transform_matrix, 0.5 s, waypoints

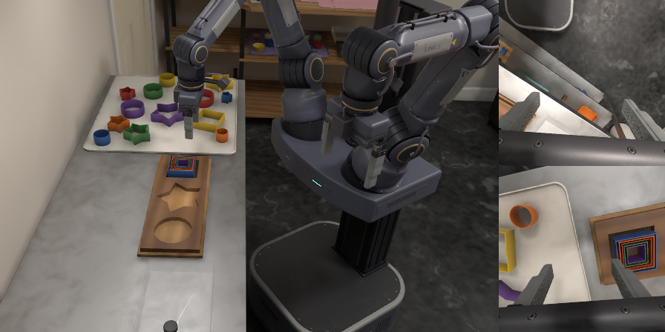R 427 -201 102, 1 0 -100, 63 78 0, 77. L 372 327 291, 0 0 -100, 0 100 0, 110. Base. Camera 953 841 833, -46 -66 -60, -84 54 4
right matrix: -0.780 0.625 0.008 0.427 0.625 0.780 0.000 -0.201 -0.006 0.005 -1.000 0.102; gripper: 0.077
left matrix: -1.000 0.000 -0.003 0.372 0.000 1.000 0.000 0.327 0.003 0.000 -1.000 0.291; gripper: 0.110
base: 0.000 0.000 0.000

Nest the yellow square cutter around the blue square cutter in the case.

right matrix: -0.648 0.761 0.002 0.317 0.761 0.648 -0.004 -0.312 -0.004 -0.001 -1.000 0.083; gripper: 0.092
left matrix: -1.000 0.000 -0.001 0.372 0.000 1.000 0.001 0.327 0.001 0.001 -1.000 0.292
base: 0.000 0.000 0.001
